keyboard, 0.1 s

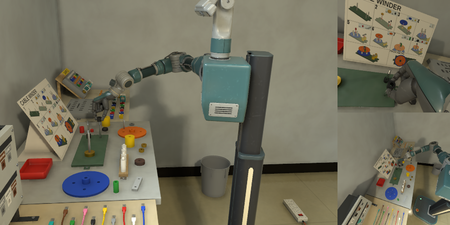R -323 520 1413, -7 95 -31, -98 0 22, 8, tips 16 30 124, 16 60 126, 6 45 63, -10 43 56, -22 42 51. Base. Camera 1456, 1 32 95, 100 -3 0

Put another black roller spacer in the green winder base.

> f6 x8
